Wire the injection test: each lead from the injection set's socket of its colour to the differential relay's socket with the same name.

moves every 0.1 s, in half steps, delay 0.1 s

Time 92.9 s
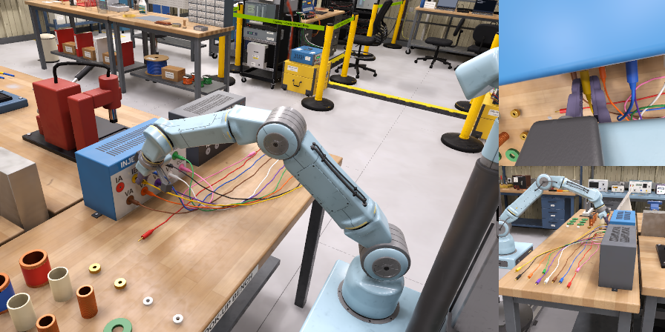C530 R429653482458587524551501586012e524588442

R483500508
R480500511503498503500
R479500512
R479500512
R497502500501498501500
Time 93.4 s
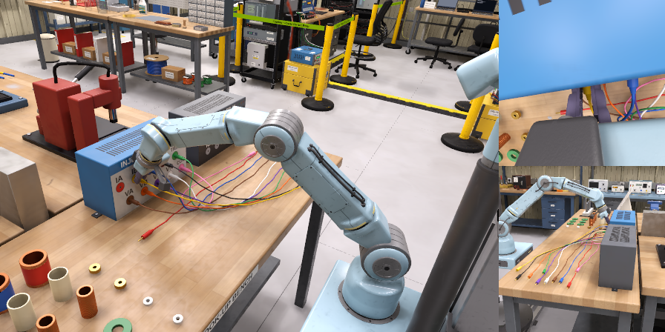C530 R428653482459588524552501586012e522590443

hold
hold
hold
R500500500500500500500
hold
R501500499501500501500
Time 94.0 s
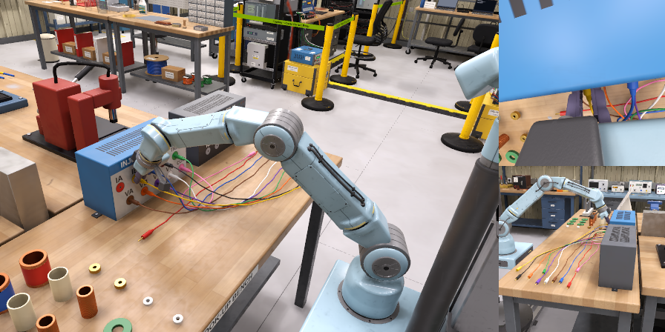C530 R427653483458587525551500586012e523589443

hold
hold
hold
R501500499500500500510
hold
hold
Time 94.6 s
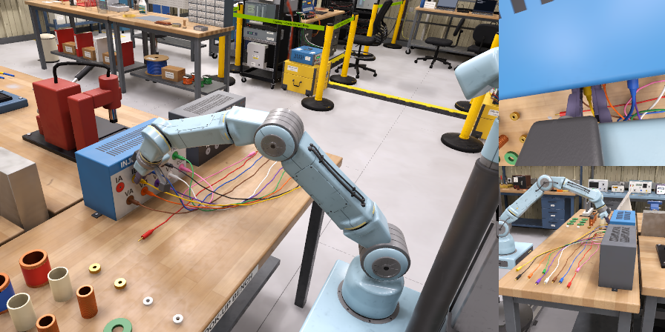C530 R428653482457587525551500586021e523589442

R500498500
R506492494500496500500
R516478487501488501500
R526470478501476501500
R530472468501462501500
